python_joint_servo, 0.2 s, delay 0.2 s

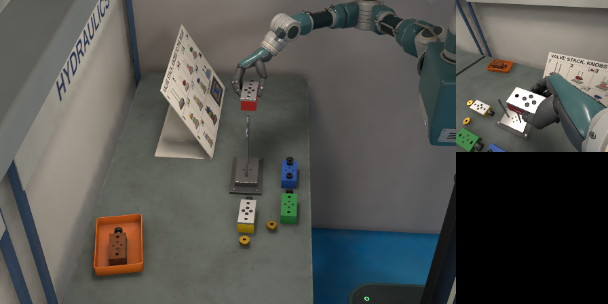R joints 69 65 -66 105 84 -48 47, 581 -169 266, -2 56 -83, 100 3 0, 39, tips 16 19 124, 21 74 125, 4 73 125, -13 72 121, -28 71 109. Torso joints 794. Base. Camera 525 1408 1334, 6 -77 -64, -100 -7 -1
arm.servo_j([1.208, 1.138, -1.154, 1.829, 1.466, -0.840, 0.819])
arm.gripper.move(0.039)
arm.move_thumb(0.016, 0.019, 0.124)
arm.move_index(0.021, 0.074, 0.125)
arm.move_middle(0.004, 0.073, 0.125)
arm.move_ring(-0.013, 0.072, 0.121)
arm.move_little(-0.028, 0.071, 0.109)
torso.move(0.794)
base.move(0.000, 0.000, 0.000)

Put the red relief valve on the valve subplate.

arm.servo_j([1.234, 0.999, -1.198, 1.880, 1.267, -0.858, 1.053])
arm.gripper.move(0.025)
arm.move_thumb(0.019, 0.064, 0.105)
arm.move_index(0.020, 0.046, 0.116)
arm.move_middle(0.005, 0.059, 0.120)
arm.move_ring(-0.012, 0.066, 0.120)
arm.move_little(-0.027, 0.070, 0.109)
torso.move(0.793)
